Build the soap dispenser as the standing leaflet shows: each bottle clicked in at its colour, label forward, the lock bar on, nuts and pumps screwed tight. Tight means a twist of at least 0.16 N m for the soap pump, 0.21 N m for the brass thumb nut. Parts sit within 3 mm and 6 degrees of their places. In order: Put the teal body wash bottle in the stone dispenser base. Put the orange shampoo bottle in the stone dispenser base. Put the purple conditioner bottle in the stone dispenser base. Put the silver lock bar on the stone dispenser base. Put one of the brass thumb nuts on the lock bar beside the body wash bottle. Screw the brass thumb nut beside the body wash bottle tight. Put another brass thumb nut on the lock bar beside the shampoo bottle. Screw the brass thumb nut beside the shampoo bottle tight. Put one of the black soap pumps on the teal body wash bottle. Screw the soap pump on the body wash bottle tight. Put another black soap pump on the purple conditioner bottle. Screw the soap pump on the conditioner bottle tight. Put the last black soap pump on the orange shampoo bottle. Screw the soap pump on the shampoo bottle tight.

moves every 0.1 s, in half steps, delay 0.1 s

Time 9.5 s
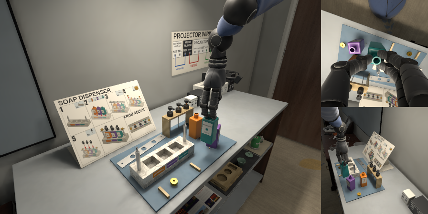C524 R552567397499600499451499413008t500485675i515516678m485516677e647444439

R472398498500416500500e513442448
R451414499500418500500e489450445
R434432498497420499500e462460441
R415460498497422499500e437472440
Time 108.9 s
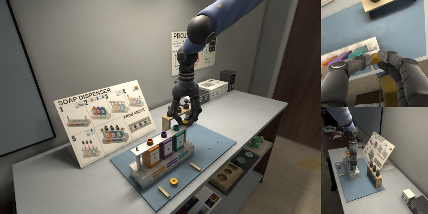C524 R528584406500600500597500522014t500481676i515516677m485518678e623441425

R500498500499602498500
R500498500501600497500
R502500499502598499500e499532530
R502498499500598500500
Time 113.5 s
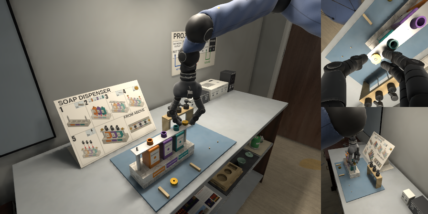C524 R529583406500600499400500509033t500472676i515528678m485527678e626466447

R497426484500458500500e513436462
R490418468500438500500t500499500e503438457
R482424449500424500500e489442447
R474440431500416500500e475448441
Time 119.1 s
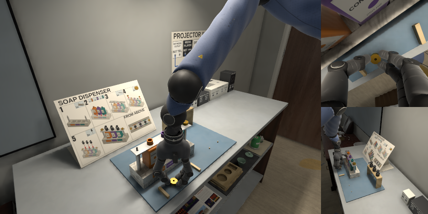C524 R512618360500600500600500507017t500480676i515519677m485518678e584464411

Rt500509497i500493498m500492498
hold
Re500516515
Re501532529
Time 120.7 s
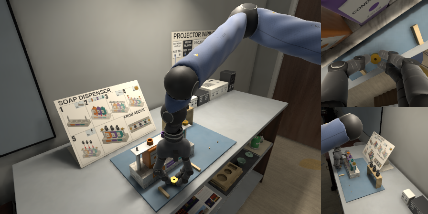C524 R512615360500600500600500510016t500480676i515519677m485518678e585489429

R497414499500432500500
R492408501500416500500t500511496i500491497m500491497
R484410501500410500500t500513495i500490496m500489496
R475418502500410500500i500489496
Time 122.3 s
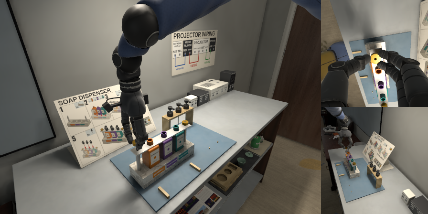C524 R482578365501600500452500588016t500480676i515519677m485518678e584451395

Rm500492497
hold
R502502499
R502506499
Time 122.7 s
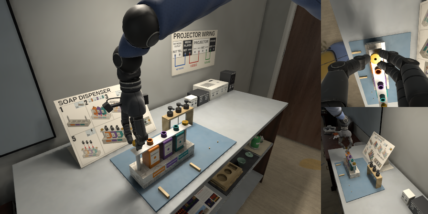C524 R482578365500600500452500588017t500479676i515519678m485518678e584451395

R502508499
R502508499
R502508499
R502508499
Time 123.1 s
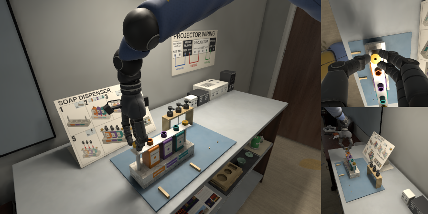C524 R482580366500600500452500588017t500479676i515519678m485518678e583452395

R502506499
R502506499
R501506497
R501504497
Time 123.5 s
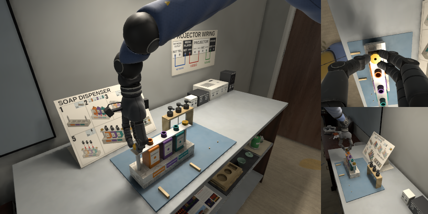C524 R482582366500600500452500588017t500479676i515519678m485518678e582453396

R502502499
Rt500510496
R502498499
Rt500512496i500491497m500491497
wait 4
R501498497500504500500
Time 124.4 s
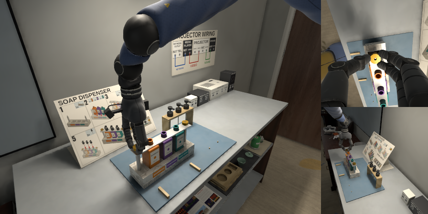C524 R482583366500600500452500588017t500479676i515519678m485518678e582453396

R501498497500530500500t500510496i500492497m500493497
R501498497500558500500
R501500497500582500500t500511496m500492497
R499500498500598500500t500513495i500490496m500490496
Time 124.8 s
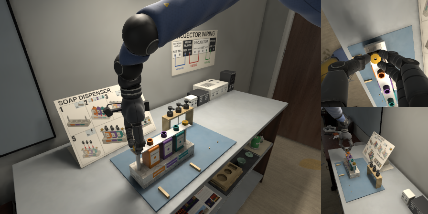C524 R482583365500600500473500596017t500479676i515519678m485518678e582456398

R499498498500604500500t500515494i500489496m500489496
R500498500500604500500
R500500500500602500500
R500500500500602500500
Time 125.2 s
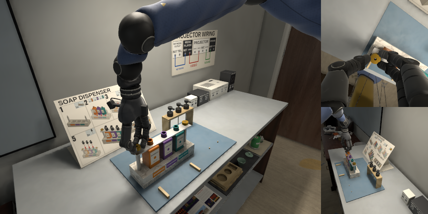C524 R481583365500600500548500588016t500480676i515519678m485518678e580465406

R500498500500602500500
R500498500500600500500
R502500499500602500500
R503500501499600498500e492534513
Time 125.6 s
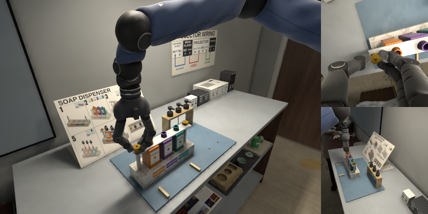C524 R481583366500600500595500530016t500480676i515519678m485518678e578474412

R503500501499598498500
R503500501502598499500
R503498501502598499500
R503500501500596500500e494522508
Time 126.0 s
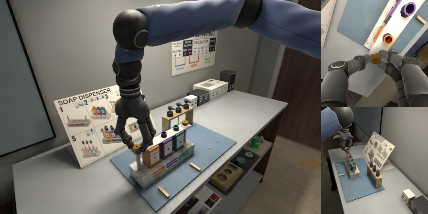C524 R481583366500600500590500456016t500480676i515519677m485518678e577481415

R504500501500590500500e500498500
R504498501500586500500
R504498499500584500500e497512505
R504500501500582500500e501494497
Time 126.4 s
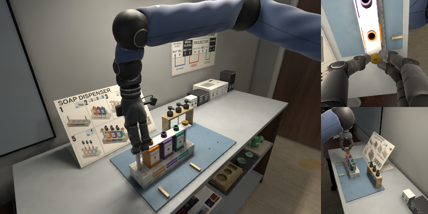C524 R481583367500600500541500409016t500480676i515519677m485518678e577484416

R504500499500582500500e501494497
R504498499500584500500
R504498499500584500500e500500500
R504500499500582500500e502494499
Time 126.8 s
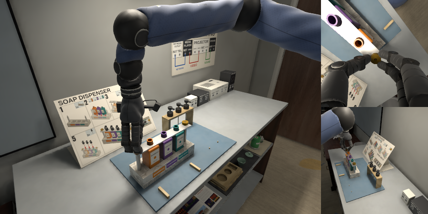C524 R482583367500600500478500402016t500480676i515519677m485518678e577484417

R504498499500582500500
R504498499499584498500e500502500
R503500497499584498500e501492496
R503498497500584500500
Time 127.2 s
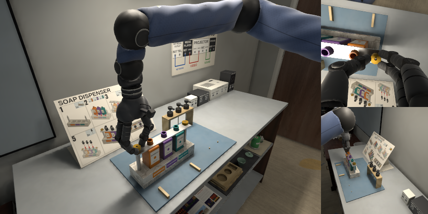C524 R482583367500600500425500434016t500481676i515519678m485518678e577483417

R503498497500582500500e499518509
R503500497500582500500e502486493
R503498497500576500500e506454479
R501498497500564500500t500509496i500492497m500492497e507448475
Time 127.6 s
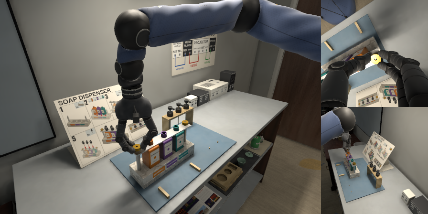C524 R482583366500600500400500492016t500480676i515519678m485518678e578483417

R502498499500538500500t500503499i500497499m500498499e506460479
R502496499500506500500t500499500i500501500m500501500e507466481
R502494499500468500500t500498500i500502500m500502500e506464479
R503494501500438500500t500497500i500503500m500503500e505476488
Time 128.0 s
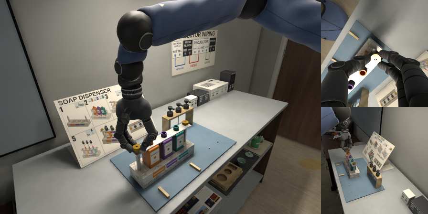C524 R482583366500600500402500521018t500479676i515520678m485519678e579473411

R503494501500416500500
R501496502500404500500t500499500i500502500
R500494500501400502500i500501500e507464475
R499496498501398502500
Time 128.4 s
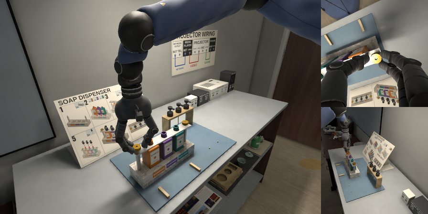C524 R482583367501600500407501463023t500476676i515523678m485522678e580466408

R499496498500398500500m500502500e504462467
R498496501500396500500t500499500
R497496499500398500500i500501500
R499498498500408500500t500498500m500501500
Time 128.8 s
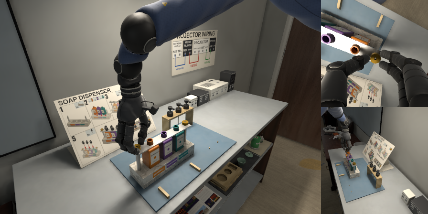C524 R482583367501600500460500408024t500476676i515523678m485523678e581457400

R500498500500416500500e502490487
R502498499500418500500e501504502
R499498498499420503500e499510511
R499496498501420502500e497506505
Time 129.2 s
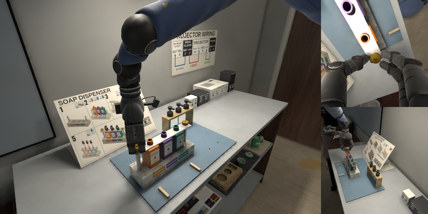C524 R481583367501600500526500403027t500475676i515524678m485524678e582454396

R501496497500420500500e495510506
R501498496500420500500e495510506
R501498496500420500500e497508503
R501498496500420500500e497502499
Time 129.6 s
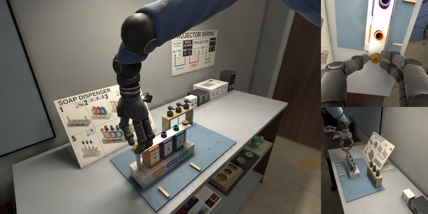C524 R481583367500600500577500436027t500474676i515524678m485524678e582455397

R503498497500420500500e497502499
R503498497501420502500e496508508
R501498497501420502500e497504503
R501498497500420500500e498504501
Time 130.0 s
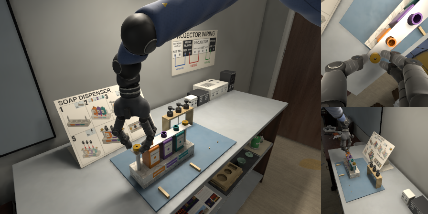C524 R481583366500600500600500492027t500474676i515524678m485524678e582455397

R503498495500420500500e497502499
R503498497500420500500e498502501
R503496497500420500500e499500498
R503498497500420500500e500502500
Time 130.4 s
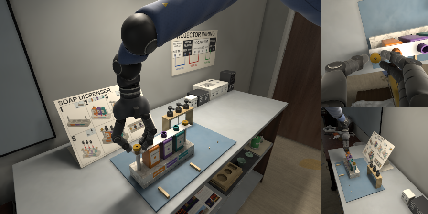C524 R481583366500600500586500551027t500474676i515524678m485524678e582454397

R504498499501420502500e501502502
R504500499501420502500e501502502
R504500499500420500500e499504503
R502500499500420500500e498502501
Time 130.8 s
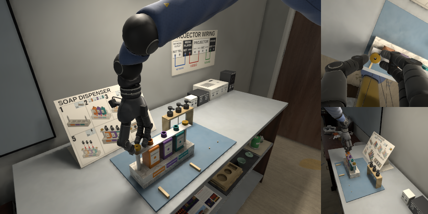C524 R482583366500600500541500591027t500474676i515524678m485524678e582454397

R502500499500420500500e499504503
R504500499500420500500t500504500i500495500m500495500
R504498499500424500500e501496497
R504496499501436502500e499502504
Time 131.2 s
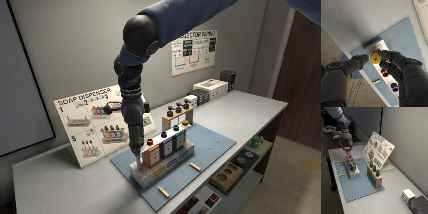C524 R482584366500600500481500598026t500475676i515523678m485523678e582453396

R502498499500462500500t500498500i500495500m500495500
Rt500502499i500497499m500498499
Rt500509497i500493498m500494498
Rt500515495i500489496m500491496
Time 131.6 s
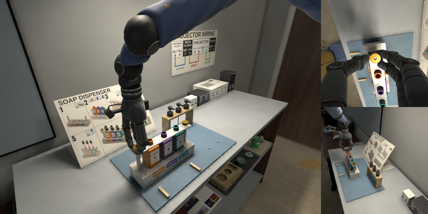C524 R482583366500600500452500588020t500476676i515520678m485518678e582452395

R501498497501508502500t500514495i500488495m500490496
R501498497501534502500t500514495i500487495m500489496
R501498496500562500500t500511496i500489496m500491497
R499498496500586500500t500512496i500488496m500490497
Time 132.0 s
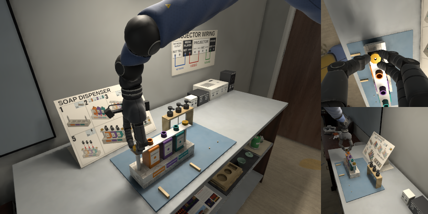C524 R482583366499600500462500592016t500480676i515520678m485517677e582454397

R499498496500600500500t500513495
R499498498500604500500
R497498499499604498500i500487495m500490496
R497500499499604498500
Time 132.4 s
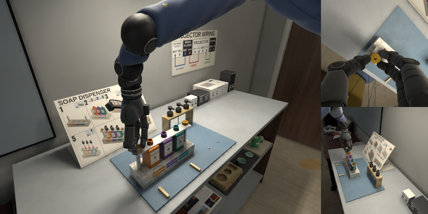C524 R482583365499600500531500595016t500480676i515520678m485517677e581462404

R498500501500602500500
R500498500500602500500
R500498500502604499500
R501500502502602499500
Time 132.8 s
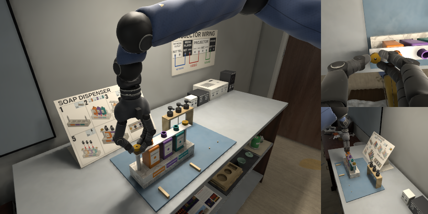C524 R481583365500600500589500546016t500480676i515519678m485517677e579471410

R501500502500598500500
R501498502499598498500
R503498503499598498500
R503500501500598500500e496530514
